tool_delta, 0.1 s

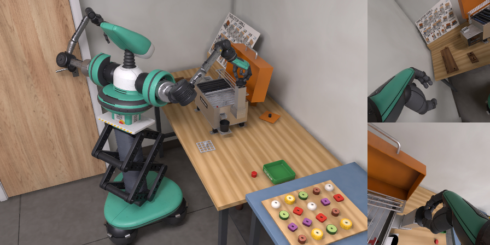R 265 887 1620, -1 100 0, 100 1 4, 19, tips 14 30 125, 24 63 125, 6 65 126, -10 40 58, -21 40 53. L -491 863 2138, 0 100 0, -81 0 -58, 35, tips 15 -22 124, 24 -72 126, 6 -72 125, -10 -41 66, -22 -39 60. Base. Camera 1265, -2 58 81, 100 4 0

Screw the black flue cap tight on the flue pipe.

R501500499500500555485t503523492i498489496m500488495r500501499l500500499 L500500500500500500501t500501500i500500500m500500500r500500499l500500500 B500500500
